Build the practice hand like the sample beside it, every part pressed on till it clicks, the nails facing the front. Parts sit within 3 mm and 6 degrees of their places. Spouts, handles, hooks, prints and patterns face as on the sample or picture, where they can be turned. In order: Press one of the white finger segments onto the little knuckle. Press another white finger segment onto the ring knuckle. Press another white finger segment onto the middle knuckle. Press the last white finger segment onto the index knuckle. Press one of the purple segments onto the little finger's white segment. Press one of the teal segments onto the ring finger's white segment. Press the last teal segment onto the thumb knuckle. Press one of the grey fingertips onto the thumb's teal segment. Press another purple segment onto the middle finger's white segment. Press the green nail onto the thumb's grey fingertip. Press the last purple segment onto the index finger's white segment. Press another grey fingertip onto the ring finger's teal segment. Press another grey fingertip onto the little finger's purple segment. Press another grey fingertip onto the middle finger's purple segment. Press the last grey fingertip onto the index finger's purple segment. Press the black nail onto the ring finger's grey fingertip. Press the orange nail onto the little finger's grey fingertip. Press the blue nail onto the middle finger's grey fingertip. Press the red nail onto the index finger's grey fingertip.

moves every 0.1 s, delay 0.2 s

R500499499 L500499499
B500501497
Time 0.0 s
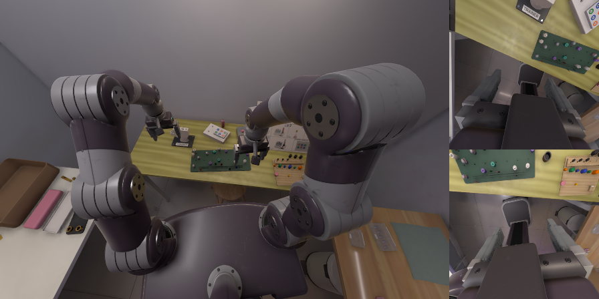C557 R523642332500600500599500514094e537533287 L435647363500600500599500514094e442548308

B500503489
B499506477
B499510465
B498513455
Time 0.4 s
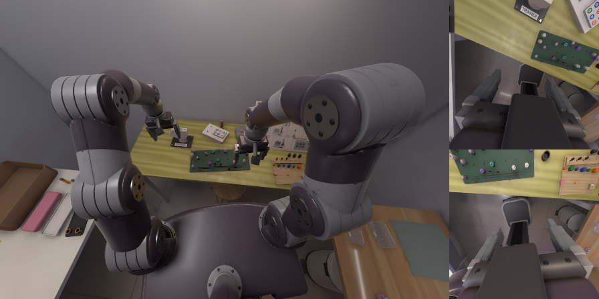C557 R523642332500600500599500514094e537533286 L435647363500600500599500514094e442548307

B498515446
B498518438
B499520432
B499521427
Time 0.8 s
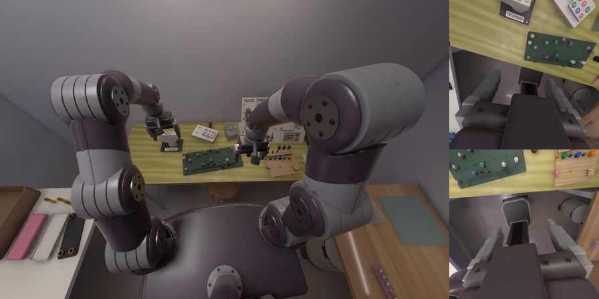C557 R523642332500600500599500514094e537533287 L435646363500600500599500514094e442548308

B498521423
B498522420
B498522421
B499522423
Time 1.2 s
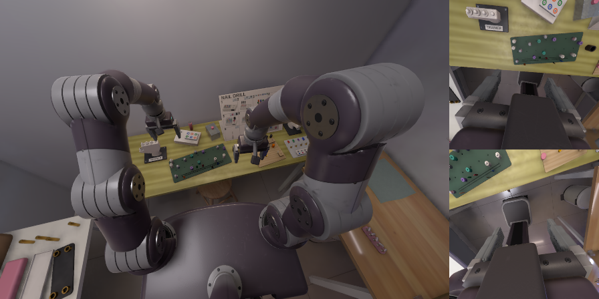C557 R523642332500600500599500514094e537533287 L435647363500600500599500514094e442548308

B499520428
B498519433
B498517440
B499515448
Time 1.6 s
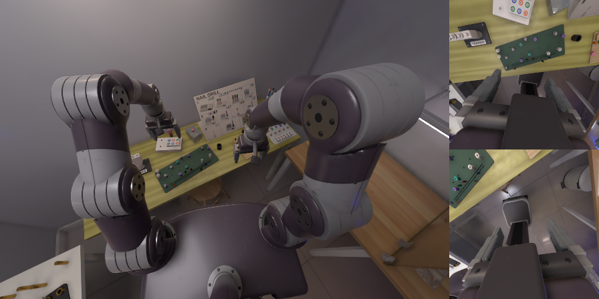C557 R523642332500600500599500514094e537533287 L435647363500600500599500514094e442549308

B499512457
B499509469
B499505480
B500502491
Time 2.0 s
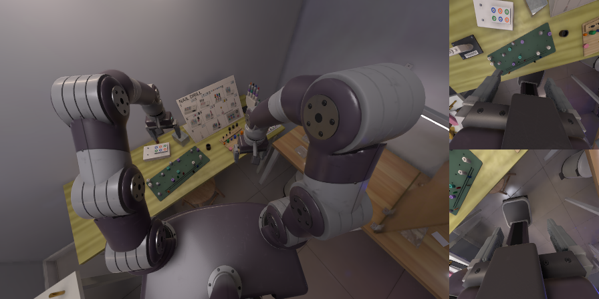C557 R523642332500600500599500514094e537533287 L435647363500600500599500514094e442549308

hold
hold
hold
hold
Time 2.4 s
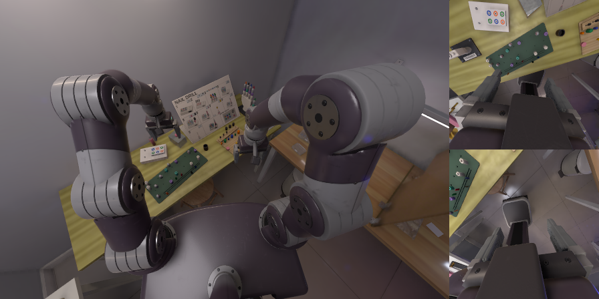C557 R523642332500600500599500514094e537533287 L435647363500600500599500514094e442548308

L501501499500500500460
L503505500500501500460
L507513502500502500460
L511522505500503500465
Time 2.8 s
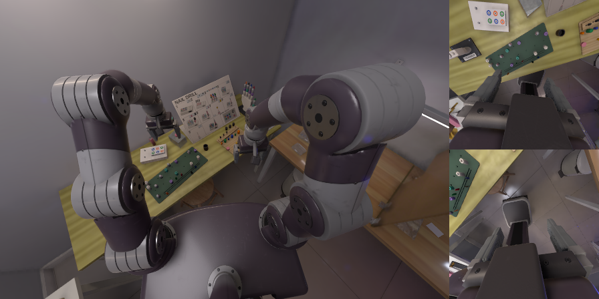C557 R523642332500600500599500514094e537533287 L436648363500600500599500513061e442549308

L516534508500505500500
L520543509501506500500
L523550511501507500500
L525554512501508500500
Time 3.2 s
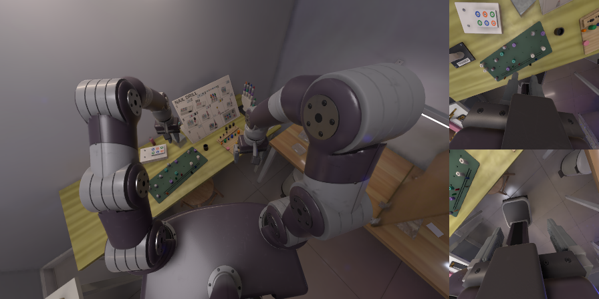C557 R523642332500600500599500514094e537533287 L443665367500600500600500506026e445557316

L526555512501508500500
L526555512501508500500
L524553511501507499500
L520548509501506499500
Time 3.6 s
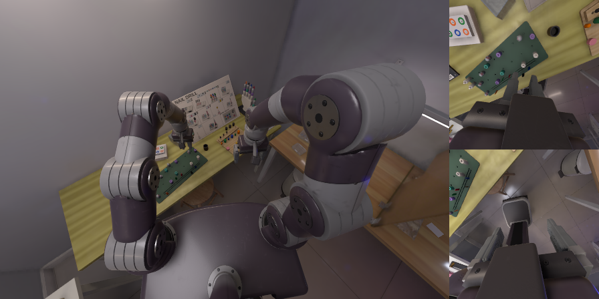C557 R523642332500600500599500514094e537533286 L454688373500600499600500494026e451575328

L514538506501504500500
L508530503501503500500
L503518501
L501509500
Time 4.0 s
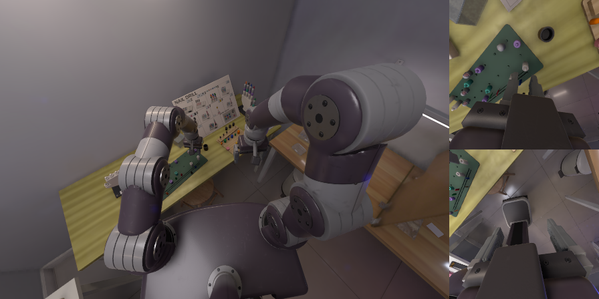C557 R523642332500600500599500514094e537533286 L459703375500600499599500489026e455591333

L500503500
hold
hold
hold
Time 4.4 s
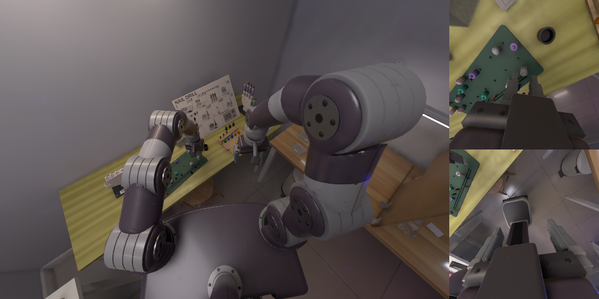C557 R523642332500600500599500514094e537533286 L459706376500600500599500488026e456594333

hold
hold
hold
L500498498
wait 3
L500501499
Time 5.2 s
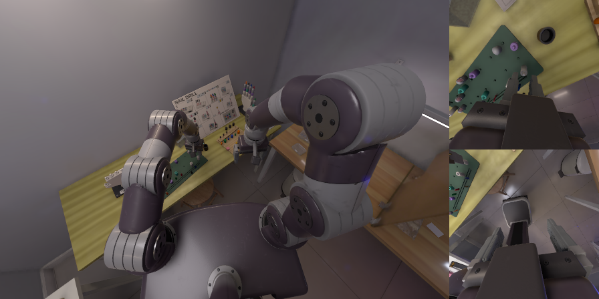C557 R523642332500600500599500514094e537533286 L459706376500600500599500488026e456593333

L500504499
L499510499
L499515499
L500517499
L500516499
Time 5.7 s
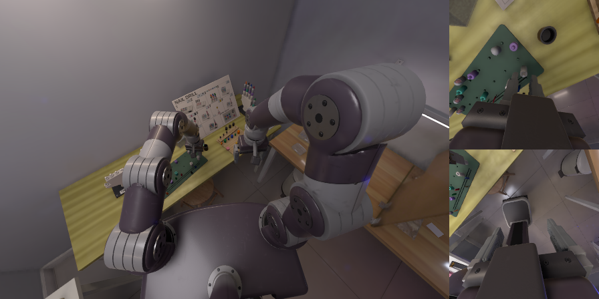C557 R523642332500600500599500514094e537533286 L459709376500600500599500488026e456597334

L500511499
L500506499
hold
L500500500501500500474
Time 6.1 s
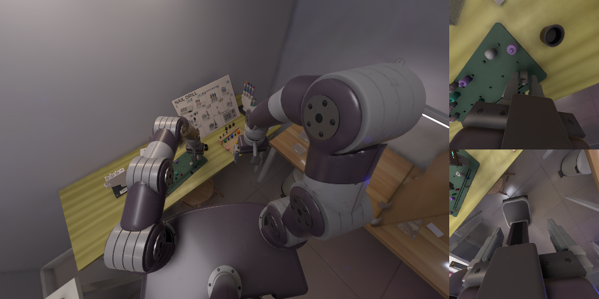C557 R523642332500600500599500514094e537533286 L459715375500600500599500488026e456602334

hold
L499499499
hold
hold
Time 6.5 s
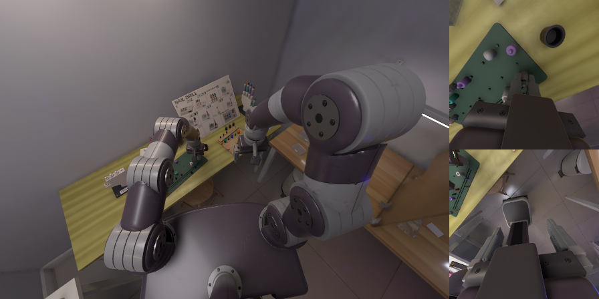C557 R523642332500600500599500514094e537533286 L459715376500600500599500488015e456602335

L500496499
L500492499
L498483498500501500500
L494476496499502500500
L485472494499504500500
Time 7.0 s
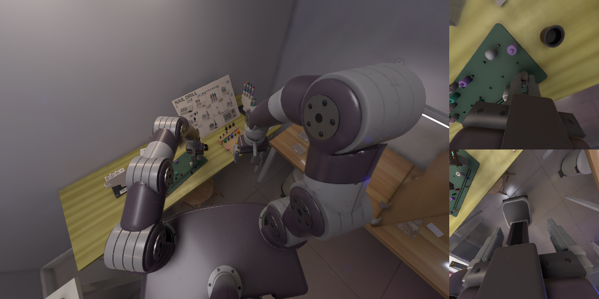C557 R523642332500600500599500514094e537533286 L459713376500600501599500488015e455598334

L475472490500506500500
L462474485500509500500
L451477481499512500500
L444479479499513500500
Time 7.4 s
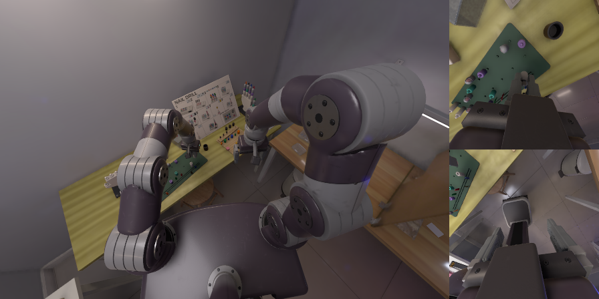C557 R523642332500600500599500514094e537533286 L451702373500600501598500481015e448586331

L440479478499514501500
L440479477500515501500
L440478478500515501500
L440478478499514501500
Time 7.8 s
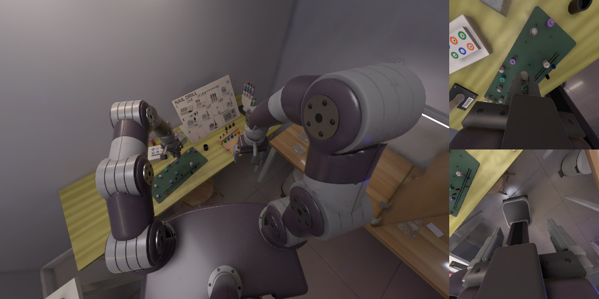C557 R523642332500600500599500514094e537533286 L427693364501600500592500462015e432576325

L440479478499514501500
L440479478500515501500
L441479478500515501500
L442478478500514501500
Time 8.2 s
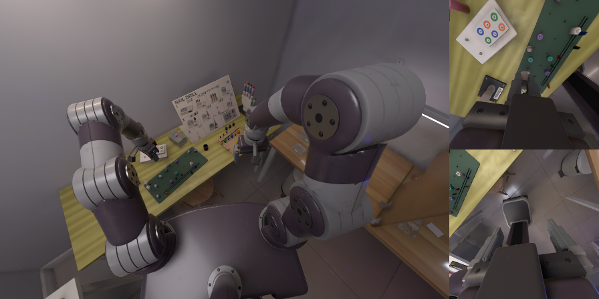C557 R523642332500600500599500514094e537533287 L401684355501600500582500443015e418570316

L445480479499513501500
L453483483499511501500
L462488486500509501500
L474496490500507501500
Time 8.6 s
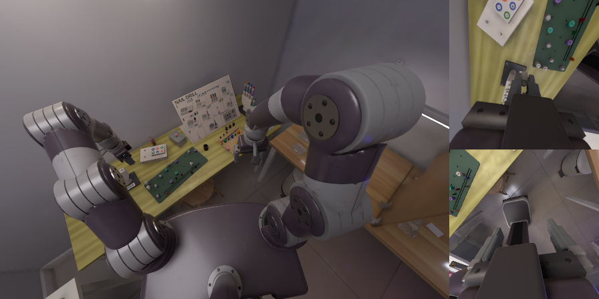C557 R523642332500600500599500514094e537533287 L378675346501600500569500427015e406568308

L485502494
L494505497500502500500
L498504499
L500502499
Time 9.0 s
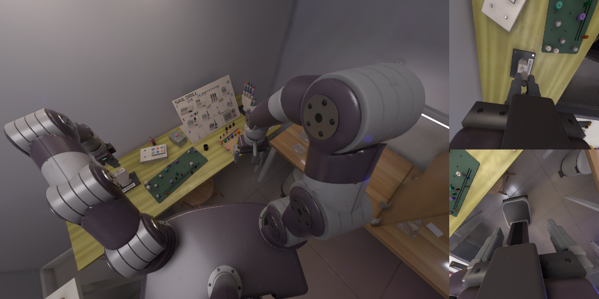C557 R523642332500600500599500514094e537533287 L368675343500600500563500422015e402570306

hold
hold
L502499499
hold
hold
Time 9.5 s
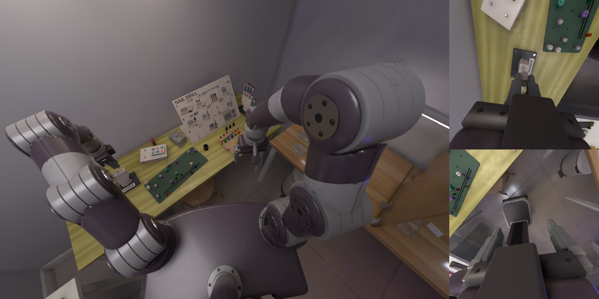C557 R523642332500600500599500514094e537533287 L367676343500600500562500422015e402570306

L501499499
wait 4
L502498500
hold
L502499499
hold
hold
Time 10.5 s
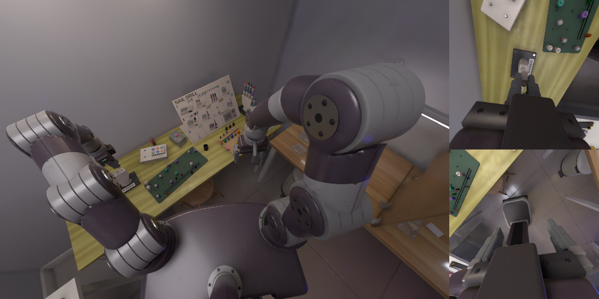C557 R523642332500600500599500514094e537533287 L367676343500600500562500422015e402570307

L500501499
L499505499
L499511499
L499515500500500501500
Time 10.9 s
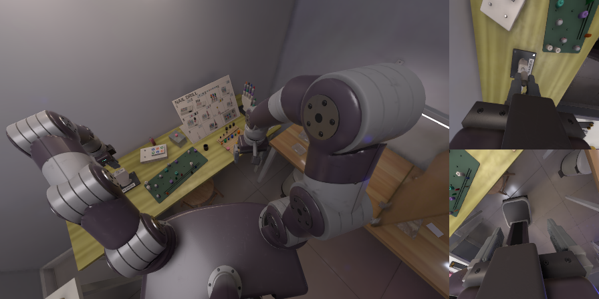C557 R523642332500600500599500514094e537533287 L367677343500600500562500422015e401571307

L500516500
L501514499
L501511499
L502510499
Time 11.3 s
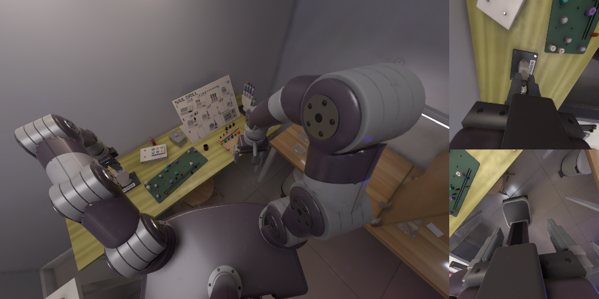C557 R523642332500600500599500514094e537533287 L367683343500600500562500422015e400576308

L502510498
L502512498
hold
hold
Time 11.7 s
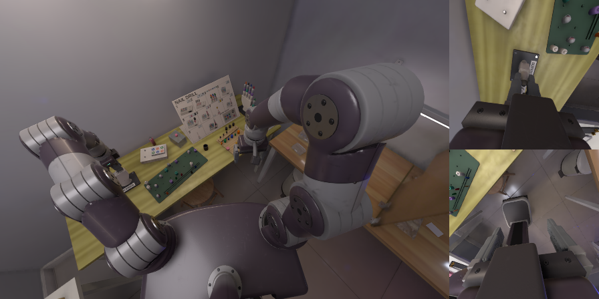C557 R523642333500600500599500514094e536533288 L365685344499600501562502422015e399577310

L502514498
hold
L502516498
L502517498
hold
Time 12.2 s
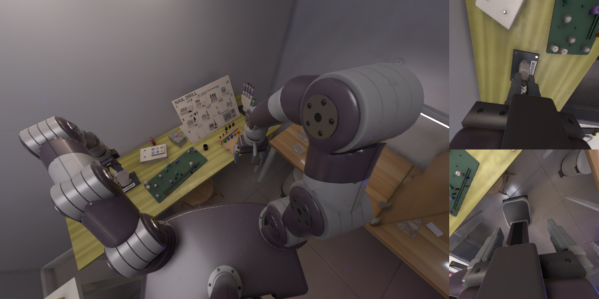C557 R522642333500600501599500514094e536533288 L365685344499600501562502422015e398577310

hold
hold
hold
L503511499
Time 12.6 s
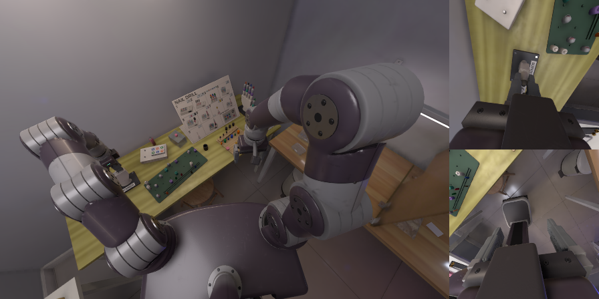C557 R522642333500600501599500514094e536533288 L365685344499600501562501422015e398577310

L502506499
L502502499
L502499499499500499510
L502498499
L501497500
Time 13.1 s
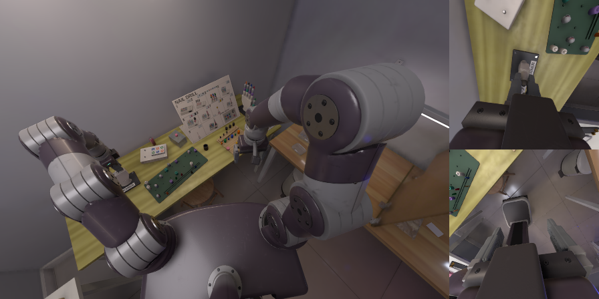C557 R523642332500600500599500514094e537533287 L367685343500600500562500422016e400577309

hold
hold
L501498499
L501497499
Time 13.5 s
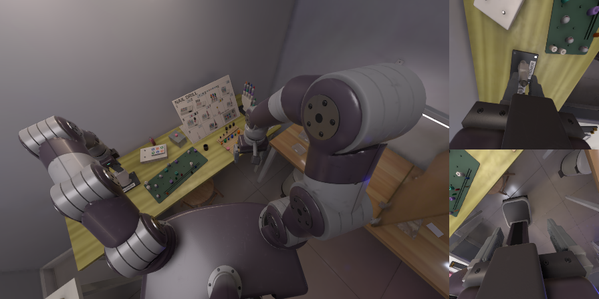C557 R523642332500600500599500514094e537533287 L367684343500600500562499422025e400577309

L501495499
L501492499
L504485500
L508480501
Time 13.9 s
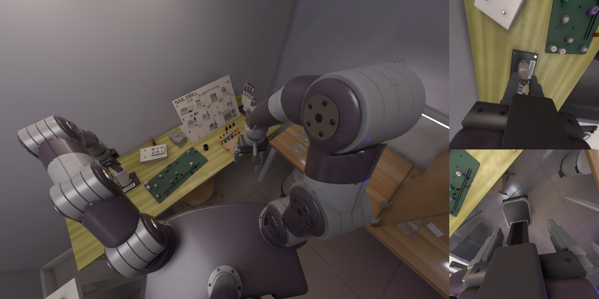C557 R523642332500600500599500514094e537533287 L367683343500600500562500422025e400575308

L516483503
L526491505
L538503509
L548511512
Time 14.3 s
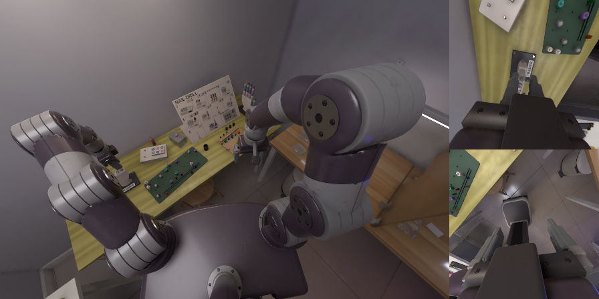C557 R523642332500600500599500514094e537533287 L371677344500600500562500422025e405569308

L557516513
L562519514
L563520515501500500500
L564520515
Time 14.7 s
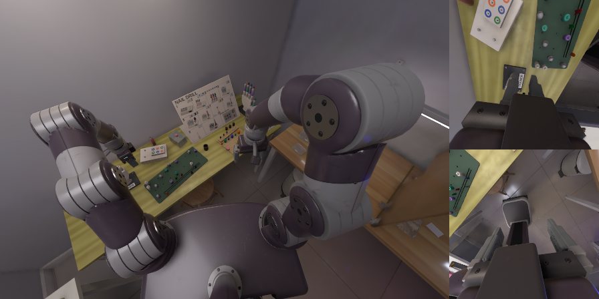C557 R523642332500600500599500514094e537533287 L393682350500600499562500422025e416570315

L563519514
L563520515
L562520515
L561519514
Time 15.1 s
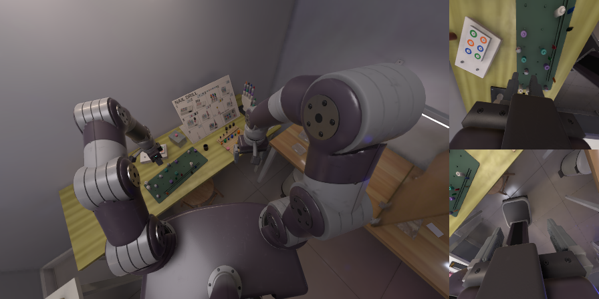C557 R523642332500600500599500514094e537533287 L419691356499600500562500422025e432575323

L554518513
L544518510
Re500501501 L530519507e519518512
L518519504
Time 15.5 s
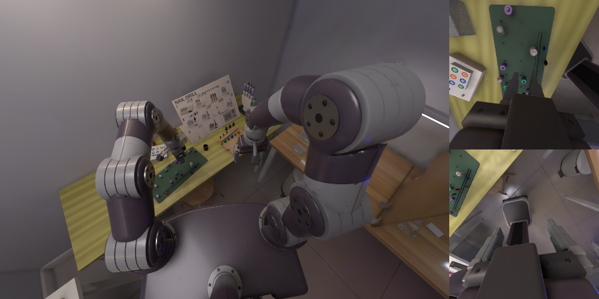C557 R523642332500600500599500514094e537533286 L443699362499600500562500422025e447582329

L508515502
L502509500
L500504499
hold
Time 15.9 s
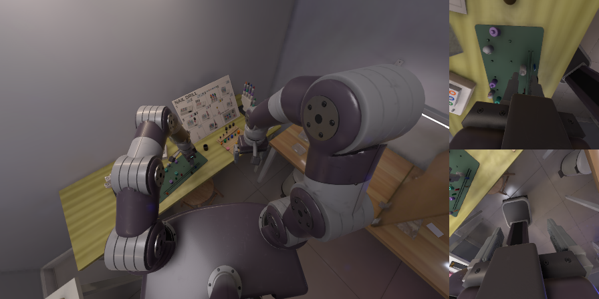C557 R523642332500600500599500514094e537533286 L450707364500600500562500422025e450588331

hold
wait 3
L499499499
hold
L499499499
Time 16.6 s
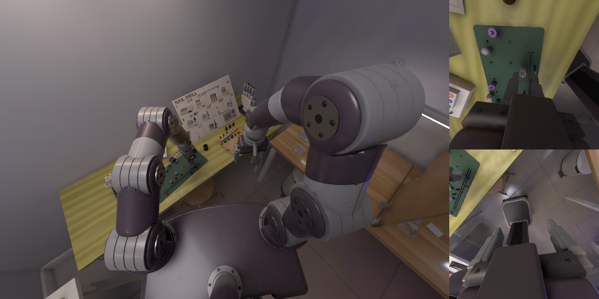C557 R523642332500600500599500514094e537533286 L450707364500600500562500422025e450588332

hold
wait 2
L500503500
L499507500
L499513500
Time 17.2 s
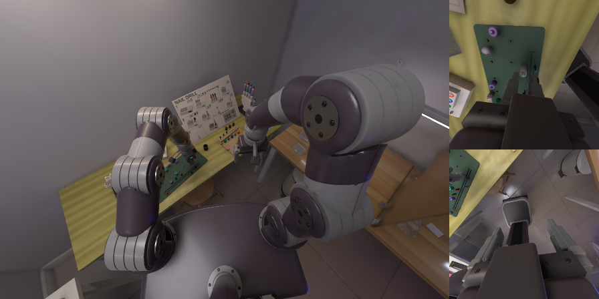C557 R523642332500600500599500514094e537533286 L450707364500600500562500422025e450589332

L499518500
L500515500
L500509499
L500504499
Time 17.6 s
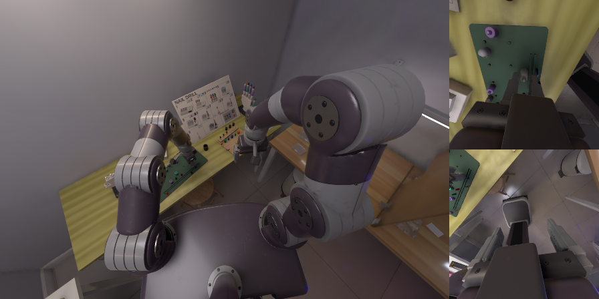C557 R523642332500600500599500514094e537533286 L449714365500600500562500422025e449595333

L500501499500500500475
hold
hold
hold
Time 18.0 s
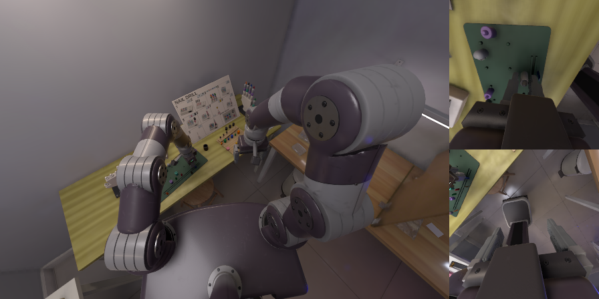C557 R523642332500600500599500514094e537533286 L449716365500600500562500422015e449596333

hold
L500496499
L500492499
L498484498
L495476497
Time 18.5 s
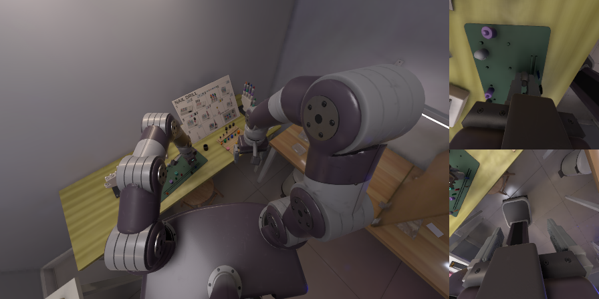C557 R523642332500600500599500514094e537533286 L449714365500600500562500422015e449595333

L486471495
L476470492
L462473489
L452476485
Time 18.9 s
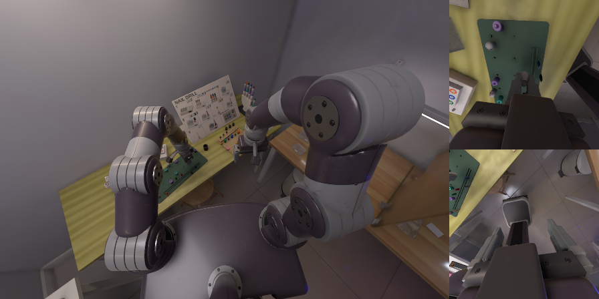C557 R523642332500600500599500514094e537533286 L443703363500600500562500422015e445584330

L445477483
L442476482
L441476482
L442476482
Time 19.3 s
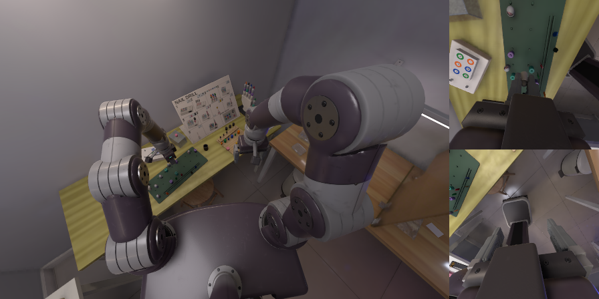C557 R523642332500600500599500514094e537533286 L421693356501600500562500422015e430574324

L441476482
L441476481
L441476482
L442476482
